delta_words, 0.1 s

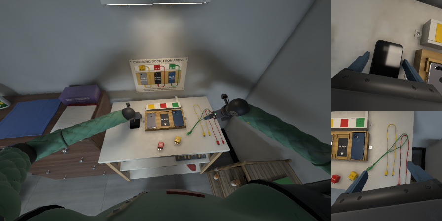R 307 613 464, -17 88 44, 94 0 35, 110. L -253 796 583, -5 87 49, 100 0 10, 92. Base. Head -6 50. Camera 1611, 0 77 64, 100 0 0

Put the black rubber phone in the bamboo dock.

R right 0 L right 1 down 1 tipaway 0 close 40 B500500500
